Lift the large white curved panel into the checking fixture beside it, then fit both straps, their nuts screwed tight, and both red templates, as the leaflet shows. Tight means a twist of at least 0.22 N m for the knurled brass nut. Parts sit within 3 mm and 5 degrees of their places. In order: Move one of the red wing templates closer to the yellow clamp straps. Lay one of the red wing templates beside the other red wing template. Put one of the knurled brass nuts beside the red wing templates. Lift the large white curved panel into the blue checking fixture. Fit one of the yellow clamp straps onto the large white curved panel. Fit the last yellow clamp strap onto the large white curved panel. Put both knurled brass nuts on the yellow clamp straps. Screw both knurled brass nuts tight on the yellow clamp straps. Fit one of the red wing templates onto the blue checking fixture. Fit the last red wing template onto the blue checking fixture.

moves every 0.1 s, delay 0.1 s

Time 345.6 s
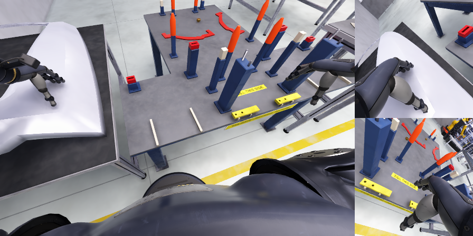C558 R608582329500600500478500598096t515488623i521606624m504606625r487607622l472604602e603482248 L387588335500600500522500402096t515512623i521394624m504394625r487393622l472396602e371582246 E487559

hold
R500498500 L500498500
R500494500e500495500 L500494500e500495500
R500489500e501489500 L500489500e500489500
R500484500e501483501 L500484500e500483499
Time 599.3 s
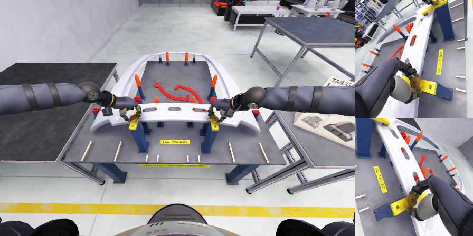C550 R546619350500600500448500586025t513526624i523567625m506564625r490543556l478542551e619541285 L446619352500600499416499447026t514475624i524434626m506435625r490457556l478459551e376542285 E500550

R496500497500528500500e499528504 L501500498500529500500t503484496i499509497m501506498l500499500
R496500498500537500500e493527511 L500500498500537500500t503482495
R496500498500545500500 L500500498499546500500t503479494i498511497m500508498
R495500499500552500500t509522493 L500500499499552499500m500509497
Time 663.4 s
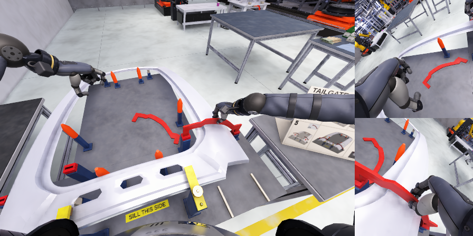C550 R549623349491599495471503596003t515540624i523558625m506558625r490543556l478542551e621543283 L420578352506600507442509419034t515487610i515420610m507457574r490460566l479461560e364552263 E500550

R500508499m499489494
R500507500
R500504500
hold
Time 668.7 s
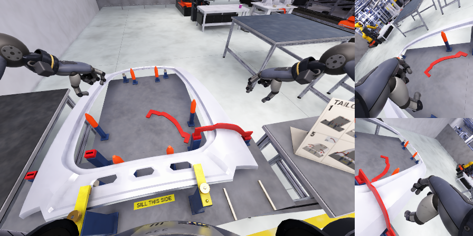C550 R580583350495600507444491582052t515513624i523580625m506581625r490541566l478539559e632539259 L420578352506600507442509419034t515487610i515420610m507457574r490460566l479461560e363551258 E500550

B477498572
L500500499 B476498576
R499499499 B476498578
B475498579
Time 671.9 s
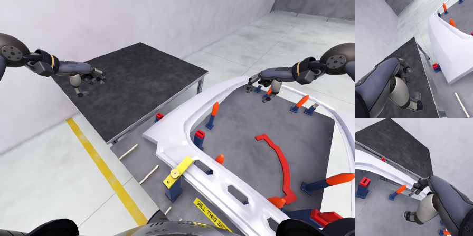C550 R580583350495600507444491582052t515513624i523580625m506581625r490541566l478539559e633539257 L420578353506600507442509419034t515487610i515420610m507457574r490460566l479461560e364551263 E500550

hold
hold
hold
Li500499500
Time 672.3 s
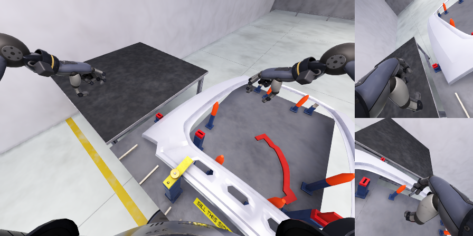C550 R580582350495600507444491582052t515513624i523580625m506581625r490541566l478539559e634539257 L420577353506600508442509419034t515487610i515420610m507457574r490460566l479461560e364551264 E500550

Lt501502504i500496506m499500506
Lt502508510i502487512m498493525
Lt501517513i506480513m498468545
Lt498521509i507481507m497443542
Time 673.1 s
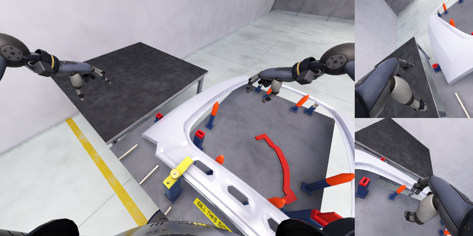C550 R580583350495600507444491582052t515513624i523580625m506581625r490541566l478539559e634539257 L420578353506600507442509419096t516511623i523394624m505399626r490460566l479461560e364551263 E500550

hold
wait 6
Rt500498501i499503501m500496499
Rt500490502i497511502m499480490
Rt500482501i494519500m499467471
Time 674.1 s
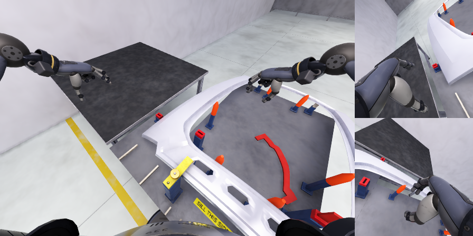C550 R580583350495600507444491582054t515512624i523583626m506578624r490541566l478539559e634539257 L420578353506600507442509419096t515512623i524394624m506394626r490460566l479461560e364551263 E500550

Rt500479499i494520498m500470461
Rt501484497i495513497m501484463
Ri497506498m501495481
Rt500497499m500498493
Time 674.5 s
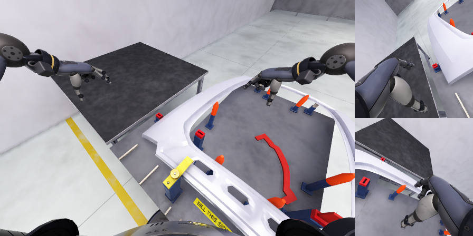C550 R580583350495600507444491582070t515490624i516604624m506544580r490541566l478539559e634539257 L420578353506600507442509419096t515512623i524394624m506394626r490460566l479461560e364551263 E500550

Rm500500496
hold
hold
hold
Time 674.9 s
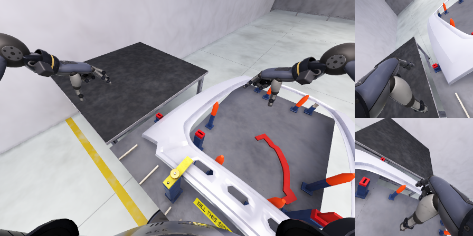C550 R580583350495600507444491582072t515488623i515605624m506544575r490541566l478539559e634539257 L420578353506600507442509419096t515512623i524394624m506394626r490460566l479461560e364551263 E500550

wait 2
R515517494499513501500t500503501i500498501
R530534489498525503500t500505502i500495502
R537540486498530503500
R537540486498530503500t500506501i500498501
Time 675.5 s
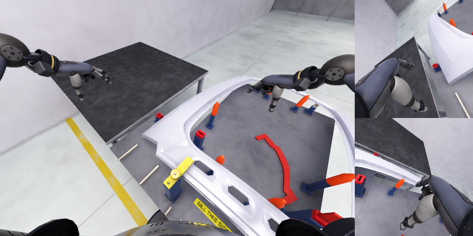C550 R588592347494600507465492593067t515491624i515602625m506544575r490541566l478539559e636545248 L420578353506600507442509419096t515512623i524394624m506394626r490460566l479461560e365551263 E500550

R536540487497530503500t500502500i500498500
R535540487497531502500t500506502i500493502m500500498r500500498l501500499
R535540487497531502500t500503500i500498500m500500499r500499500l501500501
R536540487497530502500t500503500i500497499
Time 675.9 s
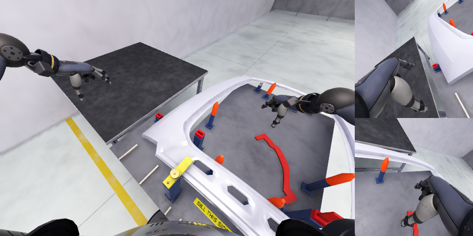C550 R604610341493600506511495599058t515497625i515595627m506544574r490541565l479539559e637551240 L420578353506600507442509419096t515512623i524394624m506394626r490460566l479461560e364551263 E500550

R536540487497530502500t500501499i500497498m500500501r500500501l500500501
R536539487497530502500t500502499i500496498
R536539487497530502500t500503499i500499499
R535540488496531502500t500504500i500495494
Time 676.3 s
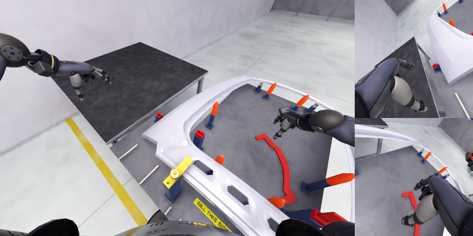C550 R620627335491600504553501585053t515500624i515591625m506544574r490540566l479539560e637552240 L420578353506600507442509419096t515512623i524394624m506394626r490460566l479461560e364551263 E500550

R535540487496531502500t500505497
R535539487497530502500t500506493i500495492e497504519
R536539487496530501500t500505493i500497494
R536539488496530501500t500503494i500496492
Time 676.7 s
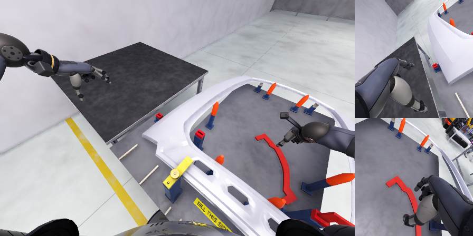C550 R635644329489599503585507552042t515507620i515584618m506544574r490540566l479539560e636552249 L420577353506600507442509419096t515512623i524394624m506394626r490460566l479461560e364551264 E500550

R535540487496530501500t500506491i500496493
R535540487496530501500t500505498i500498500r500500499e491517527
R533540488496530501500t500509497i500494500m500500497r500500497l500500498
R529542488496527501500t500504496i500498498m501500500r499500500l500499500
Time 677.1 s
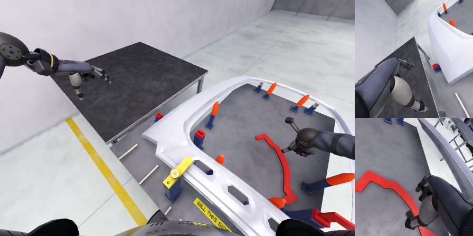C550 R651663323488599502599511508034t515513613i515580612m506544574r490540566l479539560e633559261 L420578353506600508442509419096t515512623i524394624m506394626r490460566l479461560e364551263 E500550

R519538494498516501500t500503498i500496497m500500499r500500499l500500499
R508533498499505500500t500506499i501494498m500500498r500501498l500501498
R502519499t500498499i500502500m500500501r500500501l500500501
Rt500501499i500499499m500499500r500500501l501500500
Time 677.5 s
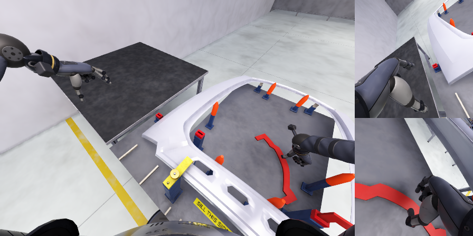C550 R657679320487599501598513488024t515520611i516573610m506544572r490541564l478540558e627568269 L420578353506600507442509419096t515512623i524394624m506394626r490460566l479461560e364551263 E500550

Rt501497496i500504498m500500502r500500502l500500501
Rm500500501r500500501l500500501
R500500500
hold
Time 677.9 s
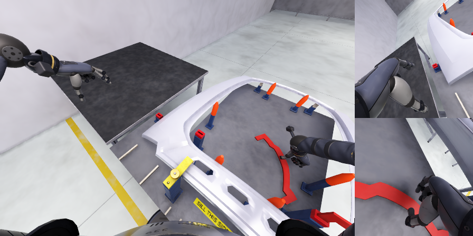C550 R657679320488599502599512488028t516517607i516577608m506543574r490540566l478539559e628568270 L420578353506600507442509419096t515512623i524394624m506394626r490460566l479461560e364552263 E500550

hold
hold
hold
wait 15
R500510500
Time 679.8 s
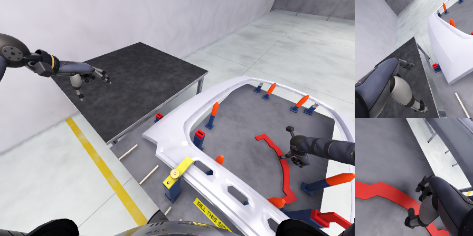C550 R657679320488599502599512488029t516517607i516577608m506543574r490540566l478539560e628568269 L420578353506600507442509419096t515512623i524394624m506394626r490460566l479461560e364551263 E500550

R500520500
R500522500
R500517500
R500513500
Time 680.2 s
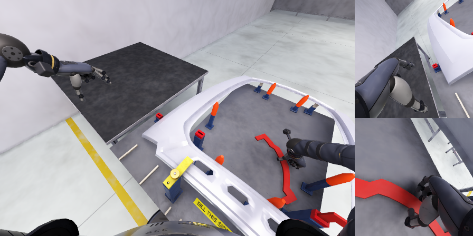C550 R657687320488599501599512488029t516517607i516577608m506543574r490540566l478539560e624574273 L420578353506600507442509419096t515512623i524394624m506394626r490460566l479461560e364551263 E500550

R500510500
R499506500
hold
hold
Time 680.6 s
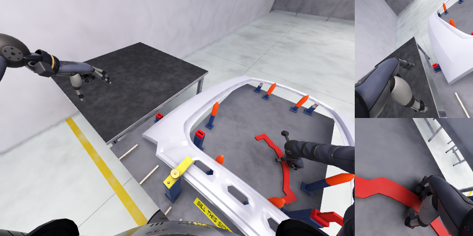C550 R658689321489599502599511488028t516517607i516577606m506543574r490540566l478539560e623577274 L420578353506600508442510419096t515512623i524394624m506394626r490460566l479461560e365552264 E500550

hold
hold
Rt500505500i500496502
hold
hold
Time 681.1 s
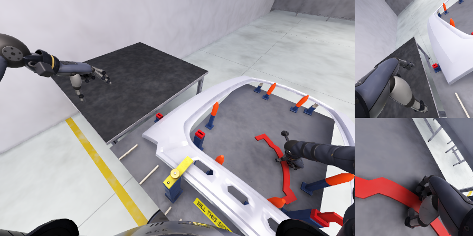C550 R658689321489599502599511488026t516519607i516575606m506543574r490540566l478539560e623577274 L420578353506600507442509419096t515512623i524394624m506394626r490460566l479461560e365552264 E500550

R498504500t500499500i500496501
Rt500498500i500496501
Ri500496501
Ri500496501
Ri500496501
Ri500496501
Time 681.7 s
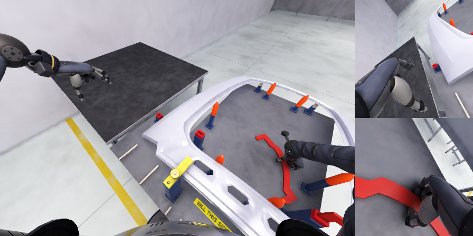C550 R658689321489599502599511488023t516518607i517568607m506543574r490540566l478539560e623577274 L420578353506600508442509419096t515512623i524394624m506394626r490460566l479461560e365552264 E500550

Ri500496501
Ri500499501
Rt501509498i501494498m500500499r500500499l501500499
Rt501517495i502487494m500500497r500500497l501500497
Rt502523492i504482490
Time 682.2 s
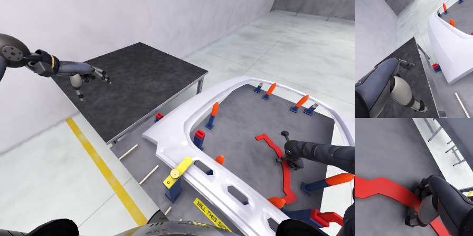C550 R658689321489599502599511488020t516520607i517567607m506543573r490540565l479539559e623577274 L420578353506600508442509419096t515512623i524394624m506394626r490460566l479461560e365552264 E500550

Ri504480490m500500497r500500497l501500497
Rt501522492i502478489m500500497r500500497l501500497
Ri498478488m500500497
Rm500500497r500500497l500500498
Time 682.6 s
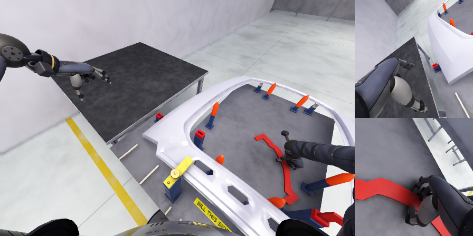C550 R658689321488599502599512488019t516522607i521567608m506544569r490540561l479539555e623577274 L420578353506600507442509419096t515512623i524394624m506394626r490460566l479461560e365552264 E500550

Rt503521491m500500497r500500497l500500498
hold
Ri503479489m500500497r500501498l500501498
hold
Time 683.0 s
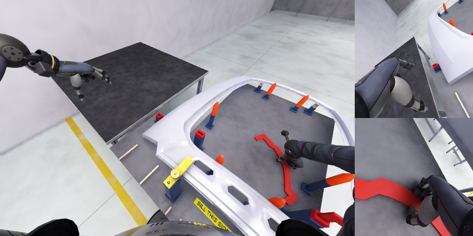C550 R658689321488599502599512489019t515522607i518568608m506544566r490540558l479540553e623576274 L420578353506600507442509419096t515512623i524394624m506394626r490460566l479461560e365552264 E500550

R499503498
R499499498t505521491m500501498r499501499l500501499e501496502
R500496498
R500491499i504478488m500501499r500501499l500501499
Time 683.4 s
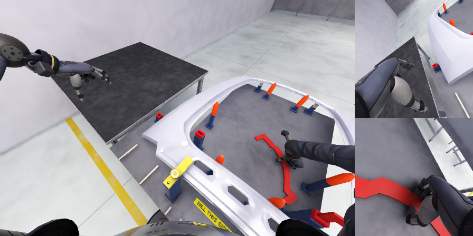C550 R657688320488599502599512489020t517522608i517567608m506544563r490541557l478541552e623575274 L420578353506600507442509419096t515512623i524394624m506394626r490460566l479461560e364551263 E500550

R500487499
R500485500r500501499
R500488500
Rt502523489r499501499
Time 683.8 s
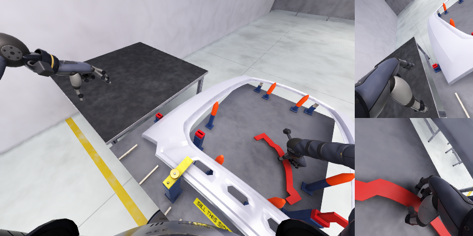C550 R657683320488599502599512488020t517521609i520566608m506545563r490542556l478541551e626571272 L420577353506600507442509419096t515512623i524394624m506394626r490460566l479461560e364551263 E500550

R499497500
hold
hold
hold
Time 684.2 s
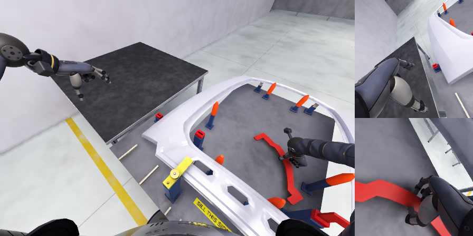C550 R657683320488599502599512488020t517521610i520566608m506545563r489543556l478542551e626571271 L420577353506600507442509419096t515512623i524394624m506394626r490460566l479461560e364551263 E500550

hold
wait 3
Rt503523488i501480489
hold
hold
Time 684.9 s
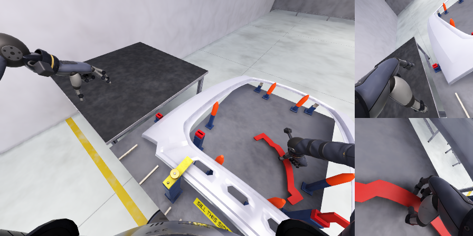C550 R657683320488599502599512488020t517521610i521566608m506545563r489543556l478542551e626571271 L420578353506600507442509419096t515512623i524394624m506394626r490460566l479461560e364551263 E500550

hold
hold
hold
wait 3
Rt504523487
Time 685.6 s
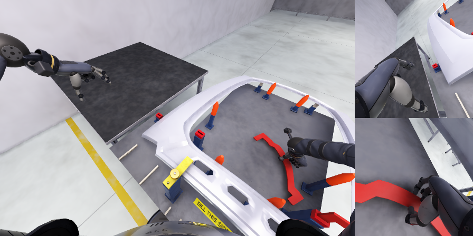C550 R657683320488599502599512488019t517521610i521566608m506545563r489543556l478542551e626571271 L420578353506600507442509419096t515512623i524394624m506394626r490460566l479461560e364551263 E500550

hold
hold
hold
hold
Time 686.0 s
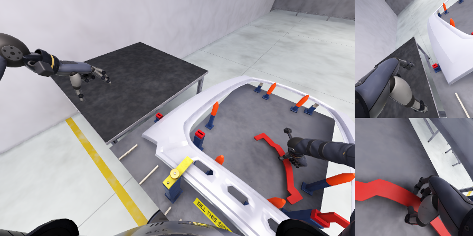C550 R657683320488599502599512488019t518521610i521566608m506545563r489543556l478542551e626571271 L420578353506600507442509419096t515512623i524394624m506394626r490460566l479461560e364551263 E500550

hold
hold
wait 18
Rt504523486i500480490
hold
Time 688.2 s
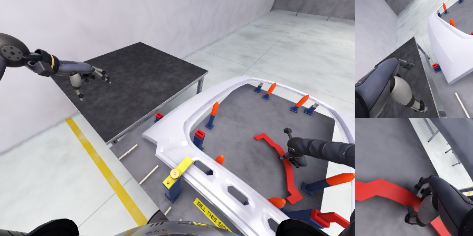C550 R657683320488599502599512488019t519522610i522566608m506545563r489543556l478542551e626571271 L420578353506600507442509419096t515512623i524394624m506394626r490460566l479461560e364551263 E500550

hold
Ri499478487
hold
hold
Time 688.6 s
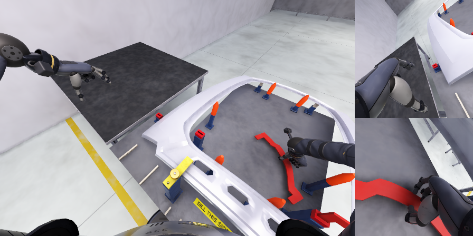C550 R657683320488599502599512488019t521523609i517568610m506545563r489543556l478542551e626571271 L420578353506600507442509419096t515512623i524394624m506394626r490460566l479461560e364551263 E500550

Rt501521487i504479488
hold
Rt497521488i502478487
Ri492477485
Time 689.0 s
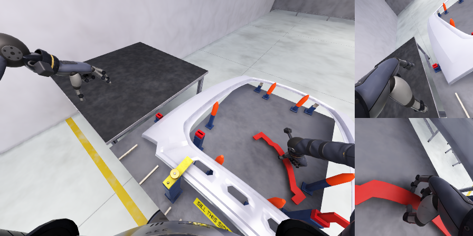C550 R657683320488599502599512488000t522537601i524553602m506545563r489543556l478542551e626571271 L420578353506600507442509419096t515512623i524394624m506394626r490460566l479461560e364551263 E500550

R500500500t498511497i497490497
R500501500t499509499i501490497
Rt497492506i498503506m500499512r501498510l501498509
Rt497496504i499500503
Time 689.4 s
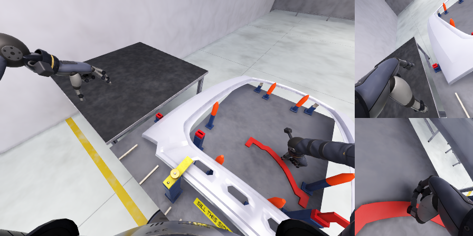C550 R657683320488599502599512488000t520539603i520551605m507544565r490542558l478541553e626571272 L420578353506600507442509419096t515512623i524394624m506394626r490460566l479461560e364551263 E500550

Rt498498504
Ri500499501
Rt500503500
Rt500505499
Rt500505500 L501500500t500495502i500502501m500501500
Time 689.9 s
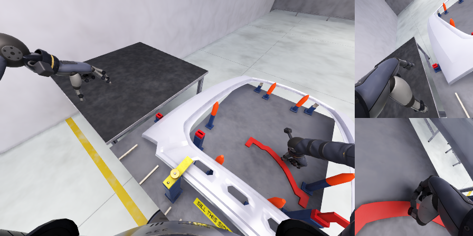C550 R657683320488599502599512488000t518537607i519552608m506544574r490541566l479539560e626571272 L420578353506600507442509419096t515512623i524394624m506394626r490460566l479461560e364551263 E500550

R500492500t500505500 L516497501500504495500i500505501m500505500
R500481500t500504497i501495497m500500499l500500499 L537492503499510489500t500494501i500506501m500506500
R498474501500498500500t502512491i503487491m500500497r500500497l500500497 L549490504499513486500t500494500i500506500m500511500
R494472502500495501500t503519486i504481486 L552490505500513484500t500494500i500506500m500506500
